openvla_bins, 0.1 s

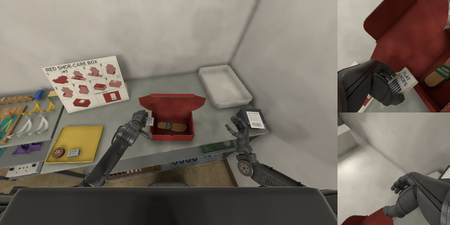R 291 45 571, -71 -68 19, 70 -68 19, 40, tips 12 13 105, 17 66 105, 3 66 105, -11 66 102, -23 67 92. L -128 45 667, 3 29 96, -11 95 -28, 40, tips 12 -13 104, 18 -65 105, 3 -66 105, -10 -66 102, -23 -62 92. Base. Head 0 56. Camera 713, 0 -56 -83

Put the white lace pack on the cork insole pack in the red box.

128 128 128 128 128 128 128 128 128 128 128 128 128 128 128 128 128 128 128 128 128 128 146 127 130 127 133 138 80 128 128 128 128 128 128 128 128 128 128 128 128 128 128 128 128 128 128 128 128
